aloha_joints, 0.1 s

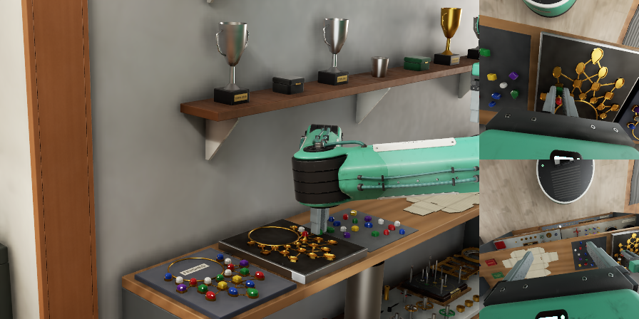R joints 111 41 -82 126 -64 98 -93, 402 -135 313, 0 0 -100, 0 100 0, 110. L joints 80 40 -88 95 81 -86 55, 616 203 53, 0 0 -100, -1 100 0, 14. Torso joints 591. Camera -387 1483 671, 68 -68 -27, -71 -71 2
[1.389, 0.703, -1.535, 1.658, 1.421, -1.497, 0.963, 0.13, 1.940, 0.721, -1.439, 2.194, -1.124, 1.705, -1.619, 1.00, 0.591]

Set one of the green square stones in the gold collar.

[1.376, 0.698, -1.538, 1.651, 1.410, -1.485, 0.963, 0.00, 1.940, 0.721, -1.439, 2.194, -1.124, 1.705, -1.619, 1.00, 0.591]
